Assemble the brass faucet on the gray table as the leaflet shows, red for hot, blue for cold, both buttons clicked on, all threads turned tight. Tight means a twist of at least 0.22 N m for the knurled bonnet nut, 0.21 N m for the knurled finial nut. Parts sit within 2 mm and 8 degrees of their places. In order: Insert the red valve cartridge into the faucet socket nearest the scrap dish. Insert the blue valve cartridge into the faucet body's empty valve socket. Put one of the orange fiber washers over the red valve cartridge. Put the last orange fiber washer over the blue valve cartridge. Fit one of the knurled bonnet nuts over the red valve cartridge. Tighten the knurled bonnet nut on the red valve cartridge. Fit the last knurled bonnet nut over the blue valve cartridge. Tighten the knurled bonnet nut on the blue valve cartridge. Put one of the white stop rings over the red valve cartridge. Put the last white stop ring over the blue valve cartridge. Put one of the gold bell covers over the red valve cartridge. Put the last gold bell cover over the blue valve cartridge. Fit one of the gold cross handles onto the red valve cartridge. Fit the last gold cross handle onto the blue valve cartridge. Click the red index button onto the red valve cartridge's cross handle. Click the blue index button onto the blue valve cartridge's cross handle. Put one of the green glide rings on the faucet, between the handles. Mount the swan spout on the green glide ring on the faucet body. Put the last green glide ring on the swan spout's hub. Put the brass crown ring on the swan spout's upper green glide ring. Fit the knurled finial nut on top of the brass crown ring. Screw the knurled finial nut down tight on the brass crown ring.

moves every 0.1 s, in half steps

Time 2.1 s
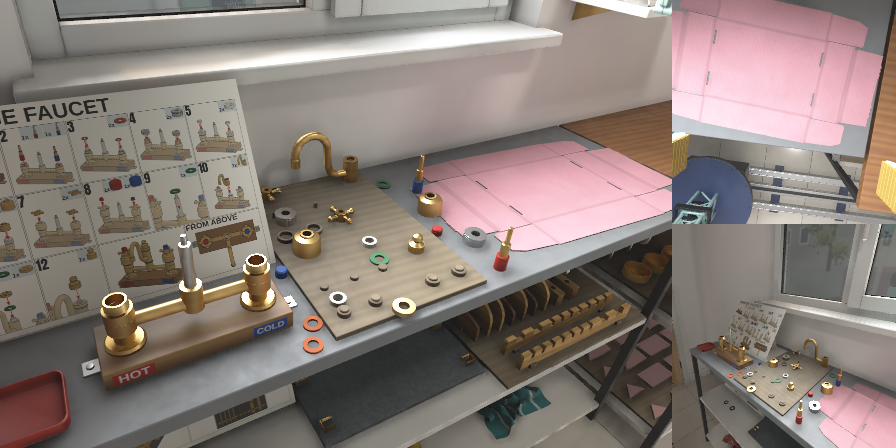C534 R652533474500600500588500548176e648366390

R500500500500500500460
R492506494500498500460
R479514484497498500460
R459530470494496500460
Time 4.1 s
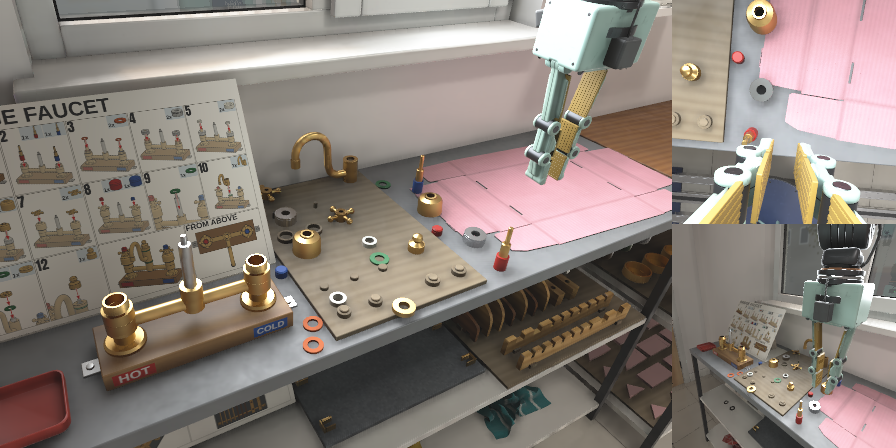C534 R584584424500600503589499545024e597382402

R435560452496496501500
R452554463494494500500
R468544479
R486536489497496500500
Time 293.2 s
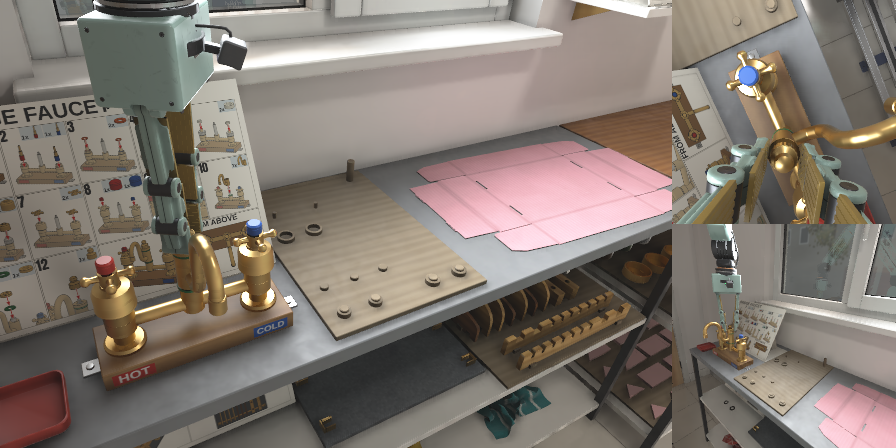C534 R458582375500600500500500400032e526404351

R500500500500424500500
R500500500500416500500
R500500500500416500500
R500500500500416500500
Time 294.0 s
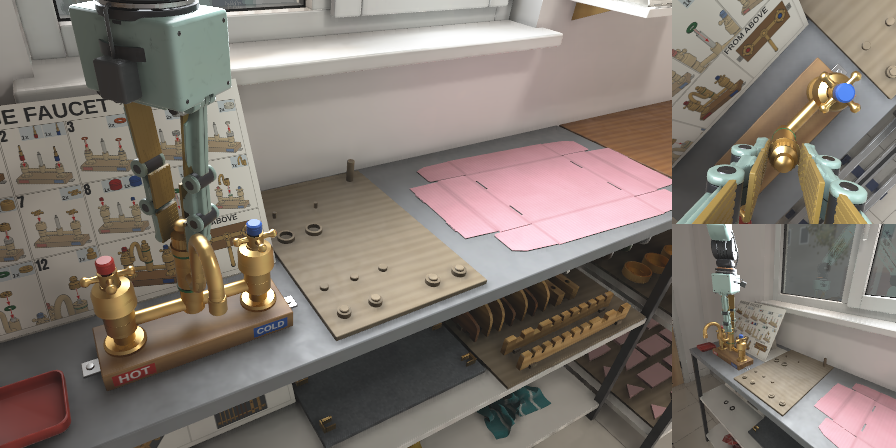C534 R458582375500600500593500464032e527403351

R500500500500416500500
R500500500500418500500
R500500500500418500500
R500500500500416500500
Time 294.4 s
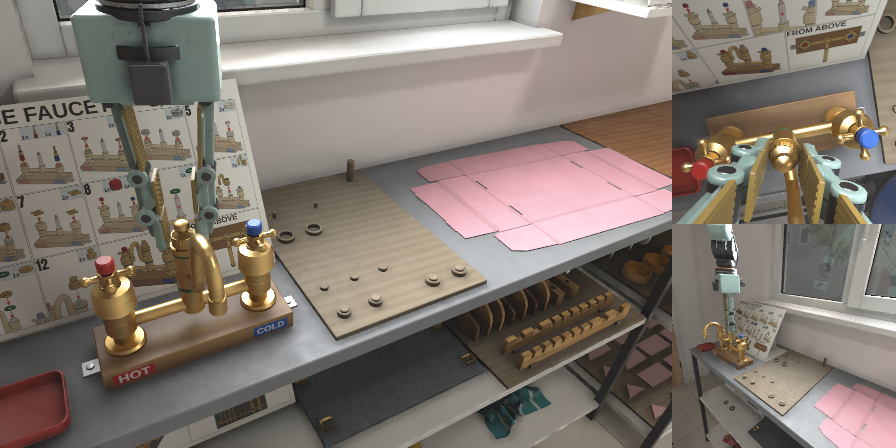C534 R458582375500600500597500525032e527403351

R500500500500416500500
R500500500500416500500
R500500500500416500500
R500500500501416499500
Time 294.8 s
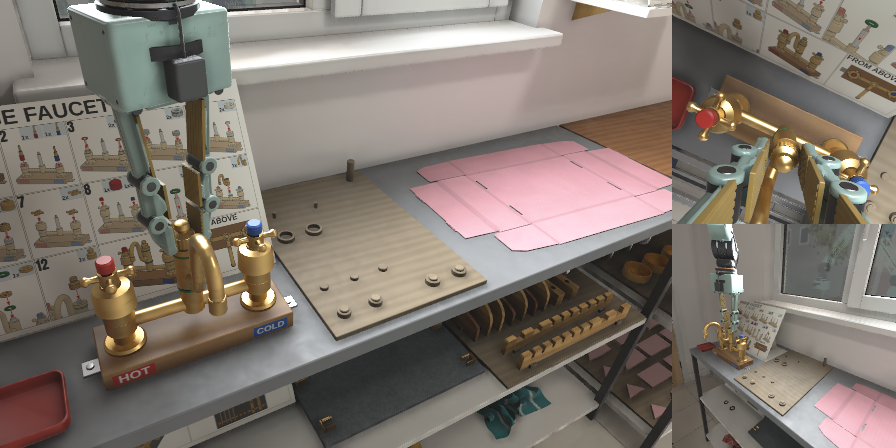C534 R458582375500600500564500577032e527403352

R500500500501416499500
R500500500500416500500
R500500500500418500500
R500500500500416500500
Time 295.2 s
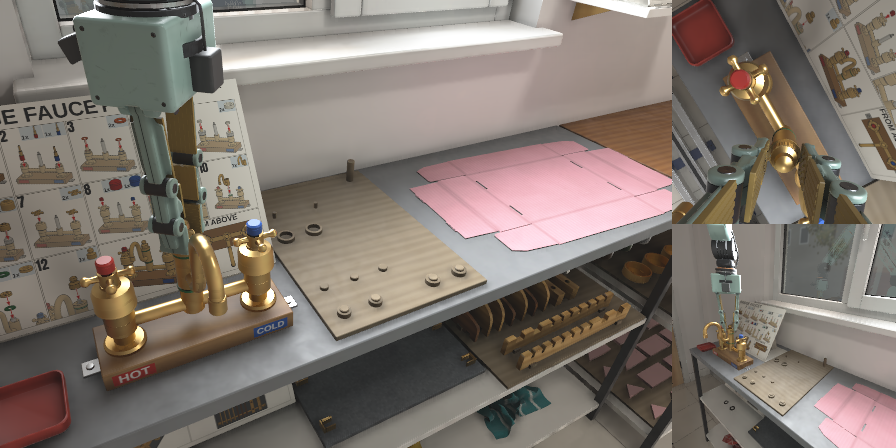C534 R458582375500600500507500600032e526404351

R500500500500416500500
R501500501500416500500
R500500500500416500500
R500500500500416500500
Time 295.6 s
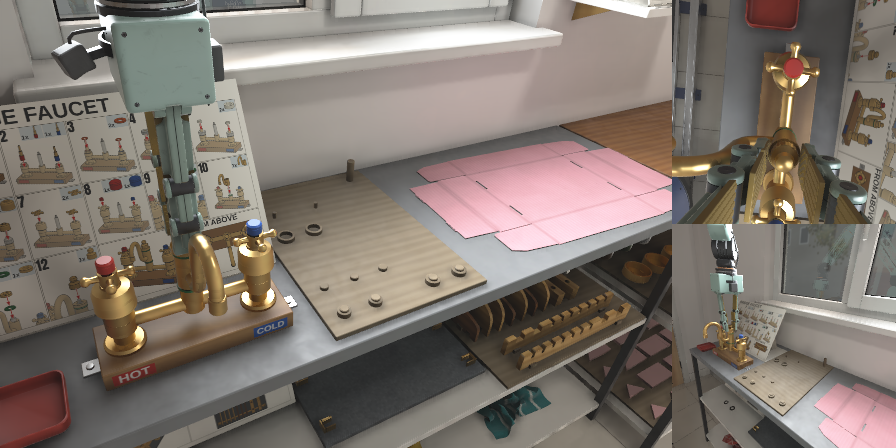C534 R458582375500600500448500585032e527403351

R500500500500418500500
R500500500500416500500
R500500500500416500500
R500500500500416500500
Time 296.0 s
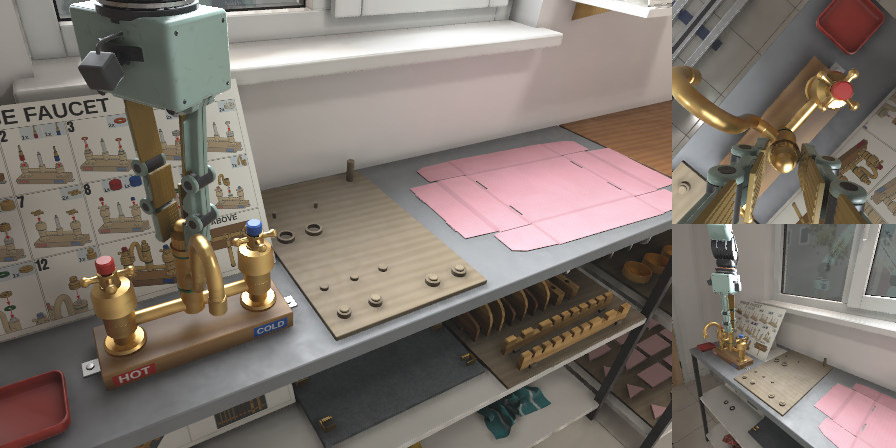C534 R458582375500600500408500539032e526404351

R500500500500418500500
R500500500500416500500
R500500500500416500500
R500500500500416500500
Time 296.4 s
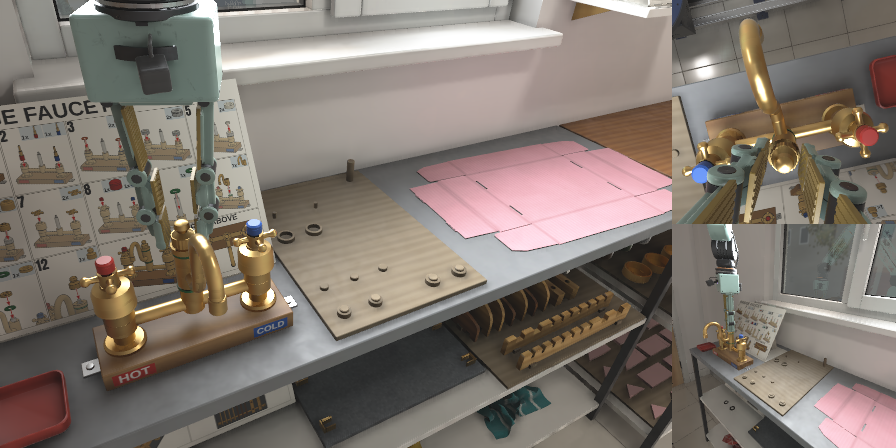C534 R458582375500600500402500479032e526404351

R500500500500416500500
R500500500500420500500
R500500500500432500500
R500500500500448500486
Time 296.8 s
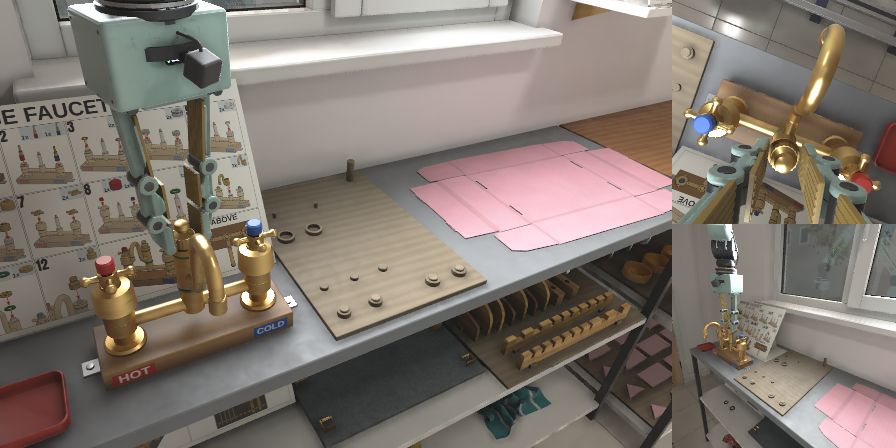C534 R458582375500600500430500429032e526404351

R500500500500470500500
hold
R500500500500516500500
R500500500500540500500
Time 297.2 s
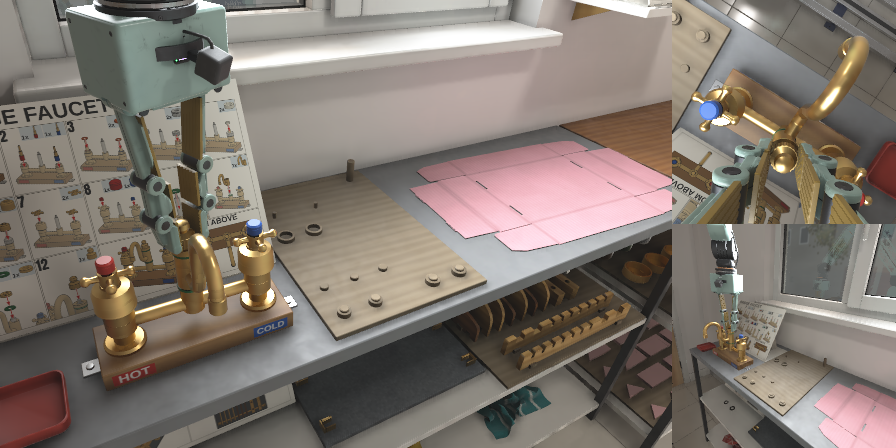C534 R458582375500600500437500422026e526404351

R500500500500562500500
R500500500500574500490
R500500500500580500500
R500500500500582500500
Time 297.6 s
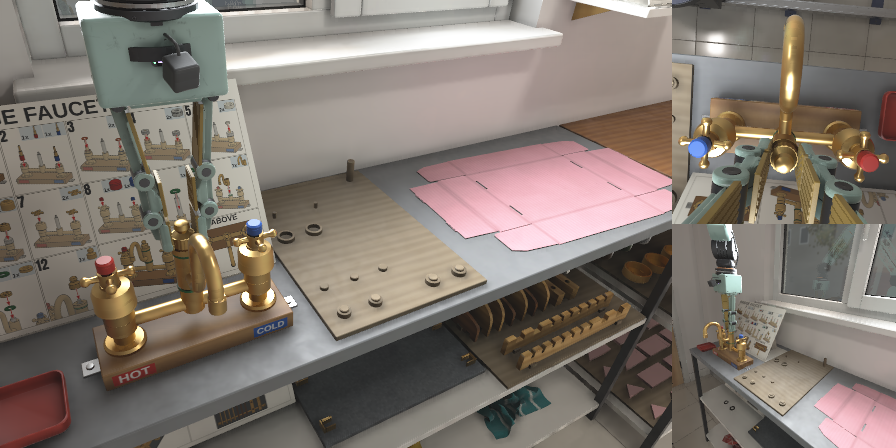C534 R458582375500600500407500463026e526404351

R500500500500582500500
R500500500500582500500
R500500500500582500500
R500500500500582500500
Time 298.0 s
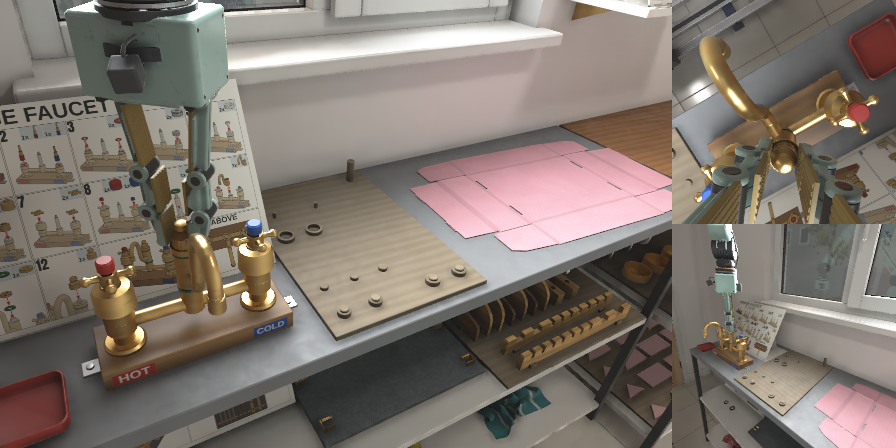C534 R458582375500600500403500523026e526404351

R500500500500580500500
R500500500500582500500
R500500500500582500500
R500500500500582500500
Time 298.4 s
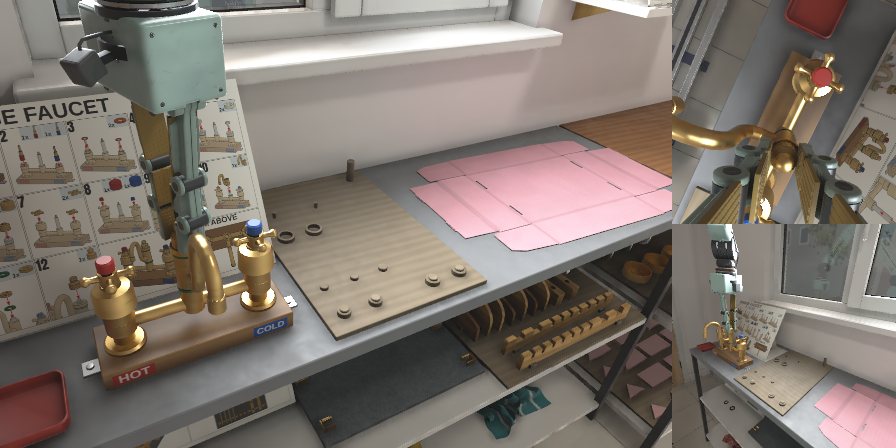C534 R458582375500600500433500574026e526404351

R500500500500582500500
R500500500500580500500
R500500500500582500500
R500500500500582500500
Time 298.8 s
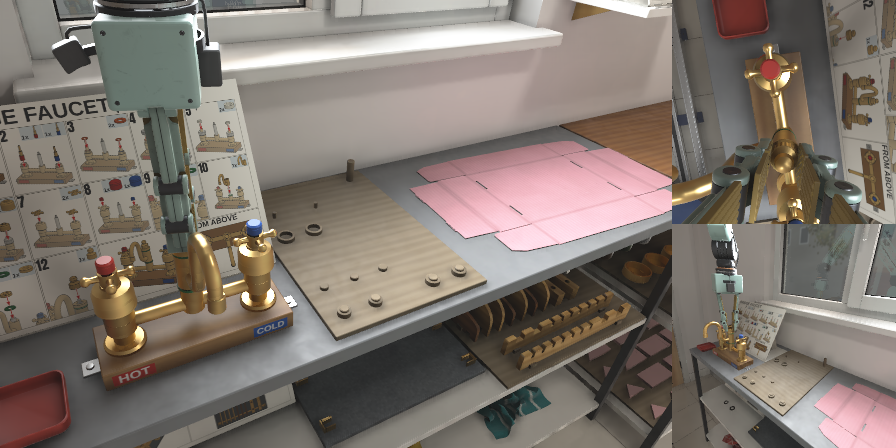C534 R458582375500600500487500599026e526404352

R500500500500582500500
R500500500500582500500
R500500500500584500500
R500500500500582500500
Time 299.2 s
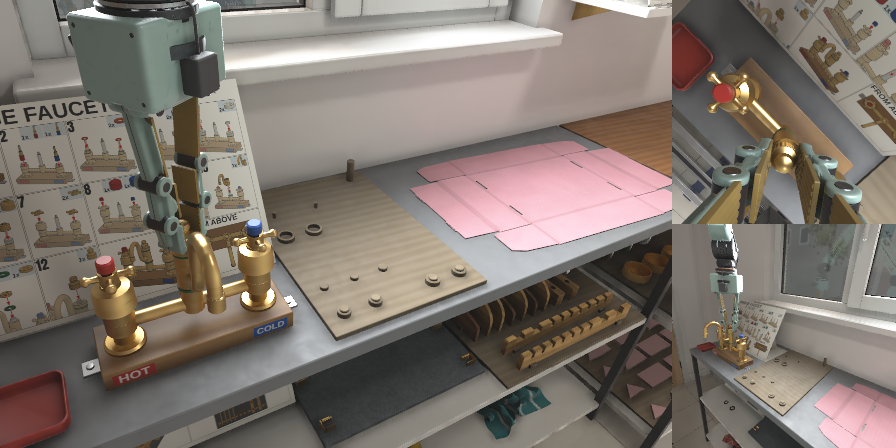C534 R458582375500600500546500589026e526404352

R500500500500570500500
R500500500500558500500
R501500499500554500500
R500500500500554500500
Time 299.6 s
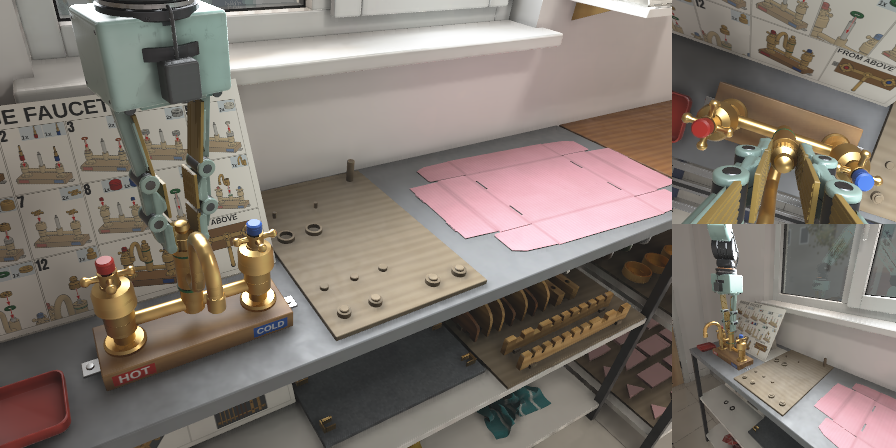C534 R458582375500600500580500560026e526404351

R500500500500554500500
R500500500500554500500
R500500500500548500500
R500500500500540500500
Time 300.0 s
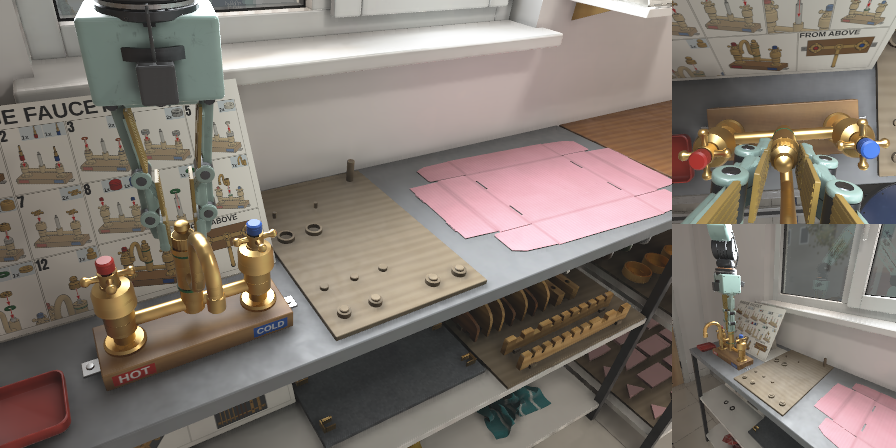C534 R458582375500600500597500526027e526404351

R500500500500532500500
R500500500500526500500
R500500500500526500500
R500500500500524500500
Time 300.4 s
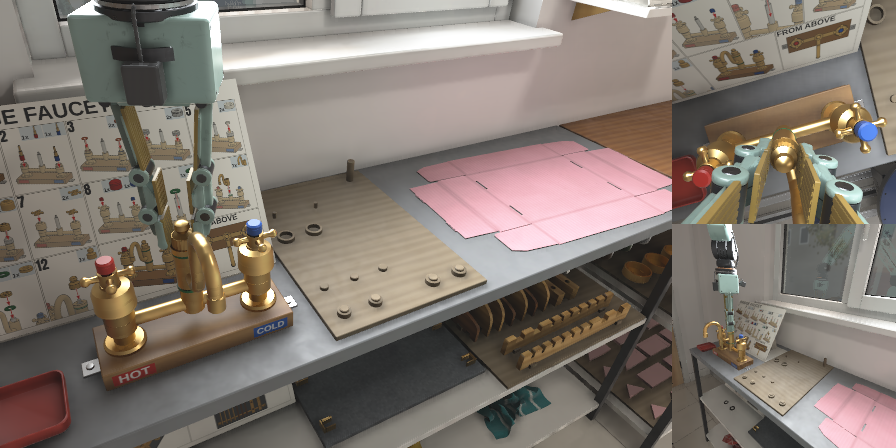C534 R458582375500600500600500506027e526404351

hold
R500500500500506500500
hold
hold
R500500500500502500510
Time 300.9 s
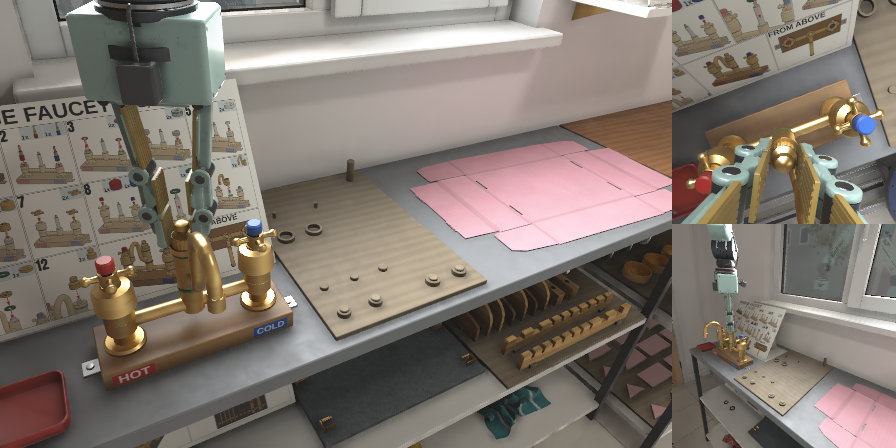C534 R458582375500600500600500500027e526404351

R500500500500502500505
hold
hold
R500496500
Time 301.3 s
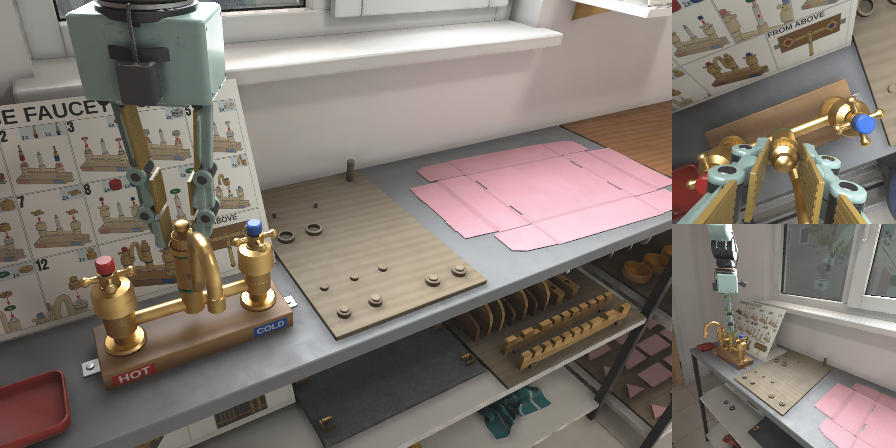C534 R458582375500600500600500500032e526404351

R500482500
R500462500
R500442500
R500430500
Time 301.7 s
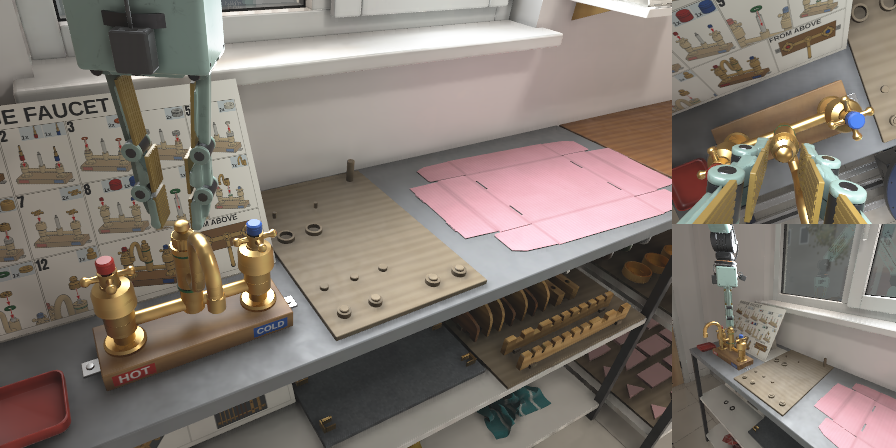C534 R458573375500600500600500500032e530399350

R504430499
R508434497499500499528
R518426493
R528412489
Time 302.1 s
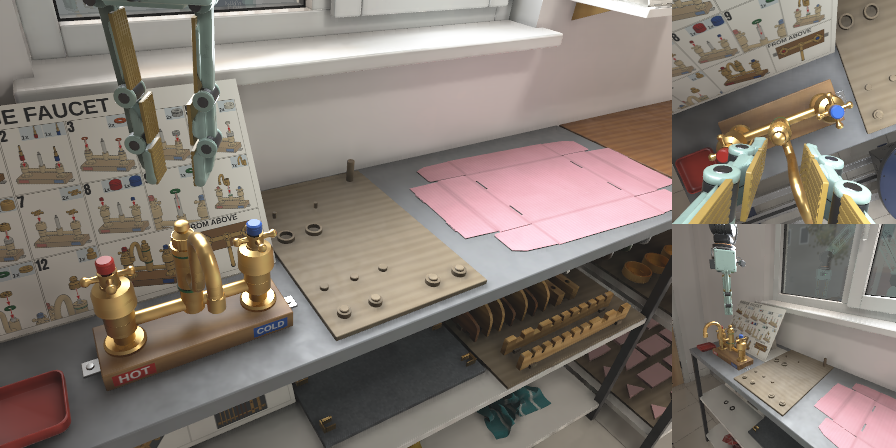C534 R461557374500600500600500499044e538390347

R537408486
R535418487
R531436489
R524452490
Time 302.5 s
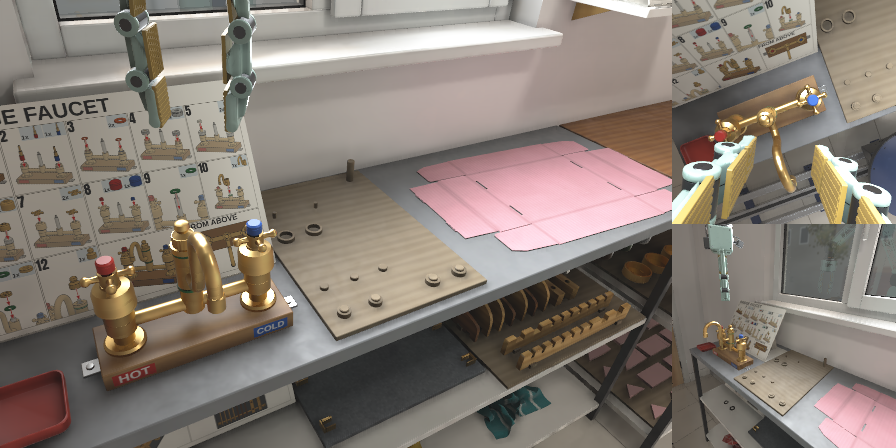C534 R468541371499600500600501500060e551378343

R516476493
R510496496
R506504497
hold
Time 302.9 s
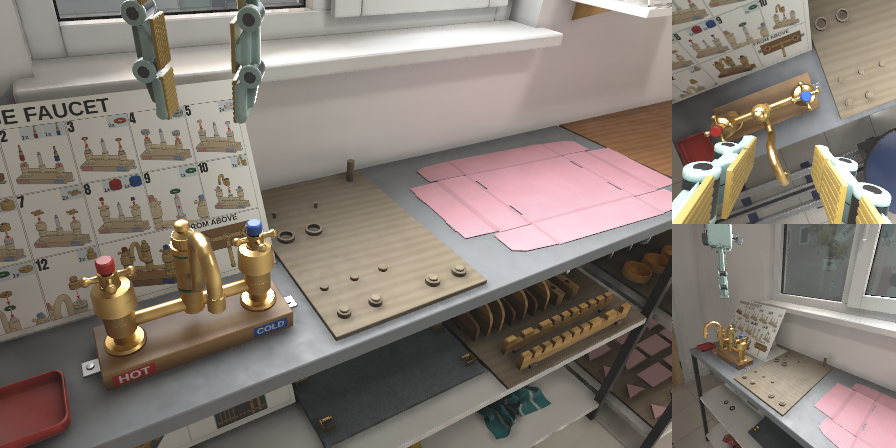C534 R470539371500600500600500500060e554376342

hold
hold
hold
hold
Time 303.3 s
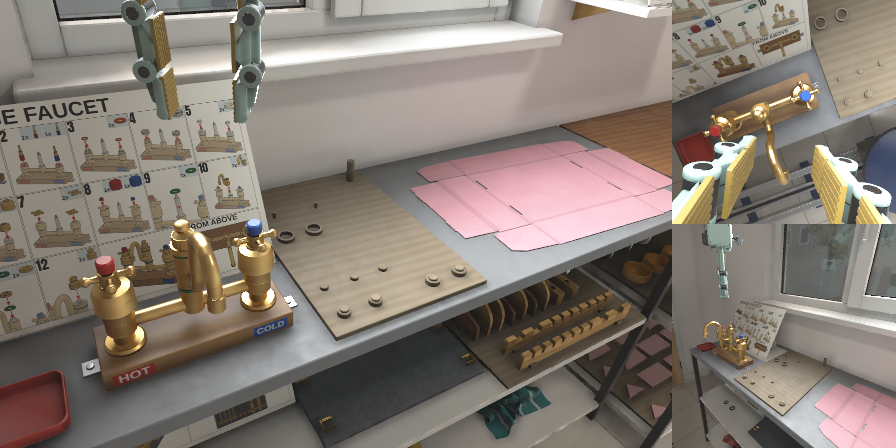C534 R470539371500600500600500500060e554377342

hold
hold
hold
hold
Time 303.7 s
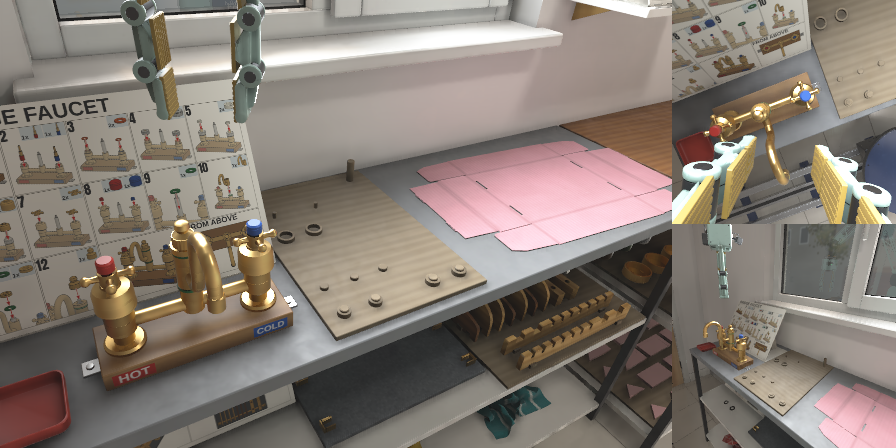C534 R470539371500600500600500500060e554377342

done
